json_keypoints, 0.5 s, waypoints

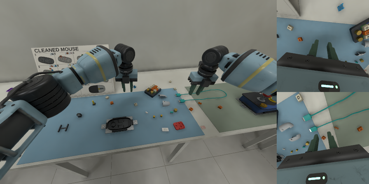R 610 -310 83, 1 1 -100, 0 -100 -1, 30. L 641 60 80, 1 0 -100, 0 -100 0, 30. Base. Head 0 43. Camera 215 -1 457, 73 0 -68, 0 -100 0
{"right": {"points": [609.6, -311.5, 202.9, 610.3, -285.2, 83.2, 610.3, -335.1, 82.6]}, "left": {"points": [640.4, 59.2, 200.2, 641.2, 34.6, 80.2, 641.2, 84.5, 80.3]}, "base": [0.0, 0.0, 0.000], "head": [-0.001, 0.751]}

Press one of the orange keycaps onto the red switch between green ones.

{"right": {"points": [609.8, -311.1, 202.8, 610.4, -284.9, 83.1, 610.5, -334.8, 82.6]}, "left": {"points": [640.4, 59.5, 200.3, 641.1, 34.8, 80.2, 641.1, 84.7, 80.3]}, "base": [0.7, -59.6, -0.012], "head": [-0.001, 0.750]}
